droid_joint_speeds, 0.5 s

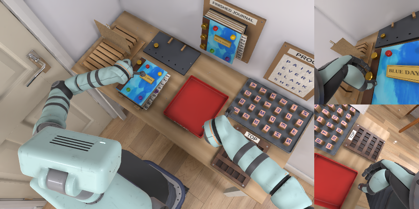R joints 104 79 -89 133 -102 82 -17, 392 -157 167, 28 65 -71, -28 -65 -70, 19, tips 12 24 104, 20 55 105, 5 56 105. L joints 41 50 -31 118 84 -147 147, 486 279 62, 0 -1 -100, -70 -71 0, 27, tips 16 -19 104, 21 -61 105, 3 -58 105. Torso joints 242. Base. Camera 163 -223 1029, 24 29 -92, 54 -83 -12

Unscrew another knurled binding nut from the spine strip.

[0.00, 0.00, 0.00, 0.00, 0.00, 0.00, 0.00, 0.75, 0.000, 0.000, 0.000, 0.000, 0.000, 0.000, 0.000, 0.000, 0.000, -0.28, 0.24, 0.25, 0.12, -0.52, 1.30, -1.77, 0.66, 0.000, -0.003, 0.000, 0.000, 0.005, 0.000, 0.004, 0.003, 0.000, 0.001, 0.000, 0.000, 0.000]
